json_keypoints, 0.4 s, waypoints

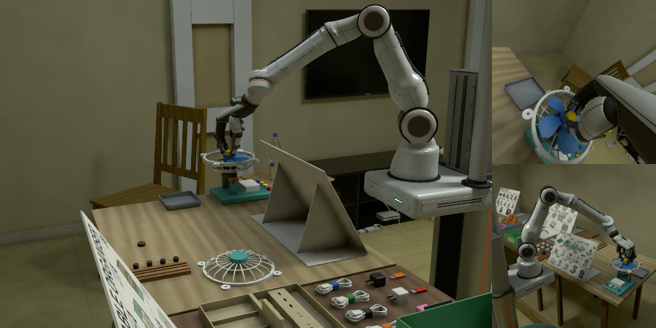R 589 -381 193, 3 -4 -100, 43 -90 5, 22, tips 22 45 176, 34 88 178, 9 89 178, -14 61 79, -31 59 72. Base. Camera 1097 1403 631, -29 -92 -26, -95 31 -1
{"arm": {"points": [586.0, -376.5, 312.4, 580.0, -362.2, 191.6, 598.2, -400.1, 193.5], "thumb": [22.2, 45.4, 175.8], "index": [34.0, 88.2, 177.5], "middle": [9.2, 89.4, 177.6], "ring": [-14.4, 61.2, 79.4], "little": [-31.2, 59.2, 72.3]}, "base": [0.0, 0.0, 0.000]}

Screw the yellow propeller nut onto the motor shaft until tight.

{"arm": {"points": [592.1, -375.9, 314.6, 593.4, -368.8, 194.0, 589.9, -395.8, 195.5], "thumb": [23.7, 52.2, 173.9], "index": [33.2, 85.6, 177.0], "middle": [9.1, 85.6, 176.3], "ring": [-14.3, 60.9, 79.2], "little": [-30.3, 59.0, 72.9]}, "base": [0.0, 0.2, 0.000]}
